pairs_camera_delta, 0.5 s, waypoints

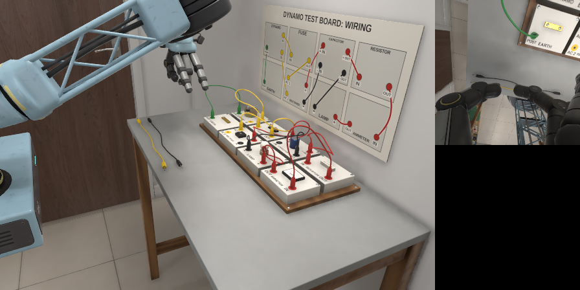R -137 -219 1147, -5 90 44, 57 39 -72, 21, tips 0 -23 158, 30 124 157, 0 21 160, -30 125 157. Camera 503, 0 -89 -46

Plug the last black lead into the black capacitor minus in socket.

position x=-42 y=-3 z=+20 rotation rx=+4.6 ry=-33.8 rz=-23.1 grip=-1 thumb thumb_x=+0 thumb_y=+0 thumb_z=+0 index index_x=+0 index_y=-1 index_z=+1 middle middle_x=+0 middle_y=+0 middle_z=+0 ring ring_x=+0 ring_y=+0 ring_z=+0
